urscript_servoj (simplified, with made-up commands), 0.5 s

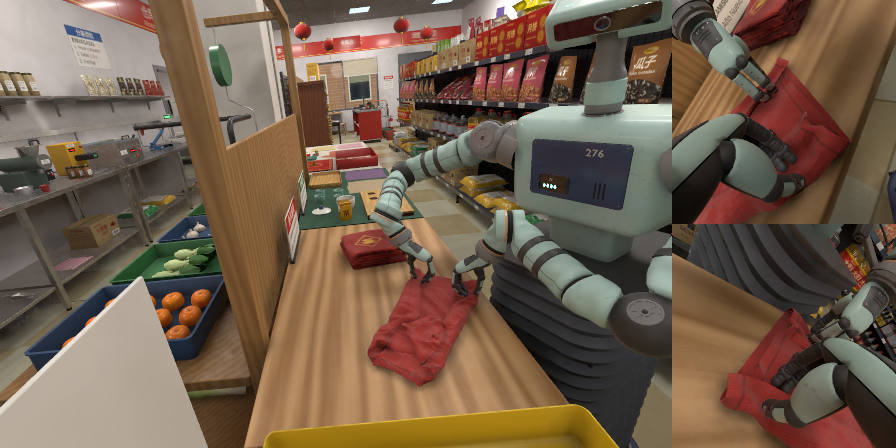R joints 29 67 -40 116 124 -88 -52, 320 -234 835, 2 -2 -100, -47 88 -3, 15, tips 13 25 104, 18 52 105, 4 54 105. L joints 56 12 -77 116 61 -105 88, 265 -106 837, -10 12 -99, -63 76 15, 12, tips 13 -27 104, 18 -51 106, 3 -52 105. Torso joints 254. Base. Camera 840 373 1333, -39 -84 -37, -89 45 -10
right: servoj([0.4985, 1.1694, -0.6961, 2.0263, 2.1623, -1.5318, -0.9051])
right: rq_move(208)
right: set_thumb([0.013, 0.025, 0.104])
right: set_index([0.018, 0.052, 0.105])
right: set_middle([0.004, 0.054, 0.105])
left: servoj([0.9858, 0.2147, -1.3413, 2.0268, 1.0706, -1.8284, 1.5389])
left: rq_move(217)
left: set_thumb([0.013, -0.027, 0.104])
left: set_index([0.018, -0.051, 0.106])
left: set_middle([0.003, -0.052, 0.105])
set_torso([0.254])
set_base([0.000, 0.000, 0.0000])

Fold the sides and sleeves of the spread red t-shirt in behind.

right: servoj([0.4978, 1.1766, -0.6906, 2.0078, 2.1788, -1.5392, -0.9261])
right: rq_move(255)
right: set_thumb([0.013, 0.033, 0.104])
right: set_index([0.018, 0.042, 0.105])
right: set_middle([0.004, 0.045, 0.105])
left: servoj([0.9840, 0.2145, -1.3433, 2.0229, 1.0694, -1.8252, 1.5365])
left: rq_move(210)
left: set_thumb([0.013, -0.027, 0.105])
left: set_index([0.018, -0.054, 0.106])
left: set_middle([0.003, -0.053, 0.106])
set_base([0.000, 0.000, 0.0002])
